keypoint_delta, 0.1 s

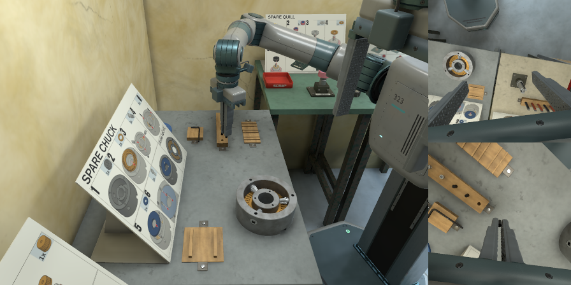R 39 547 807, 0 100 0, 51 0 -86, 7. L 222 233 342, 0 100 0, 32 0 -95, 128. Base. Camera 648, 0 59 80, 100 0 0

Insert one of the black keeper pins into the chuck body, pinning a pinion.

R514494419504500494497500505 L500501499 B500500500
